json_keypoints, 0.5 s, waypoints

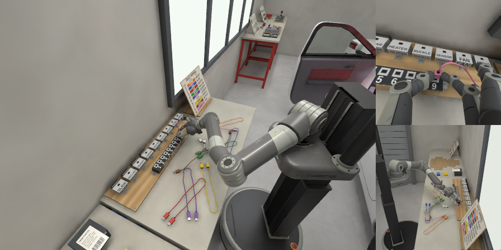R 625 -302 91, 69 -36 -63, -35 -93 14, 13, tips 0 -21 176, 30 94 177, 0 16 178, -30 95 176. Base. Camera 528 639 951, 4 -76 -65, -100 -4 -1
{"arm": {"points": [541.5, -259.0, 165.8, 630.4, -286.3, 88.1, 618.9, -317.2, 92.9], "thumb": [0.0, -21.1, 175.7], "index": [30.3, 94.1, 176.9], "middle": [0.0, 15.6, 177.9], "ring": [-30.3, 94.7, 176.2]}, "base": [0.0, 0.0, 0.000]}

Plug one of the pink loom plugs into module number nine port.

{"arm": {"points": [541.7, -259.2, 154.4, 628.3, -292.5, 77.6, 621.3, -311.3, 80.5], "thumb": [0.0, -15.2, 173.4], "index": [30.3, 94.0, 177.0], "middle": [0.0, 6.3, 174.6], "ring": [-30.3, 94.3, 176.7]}}
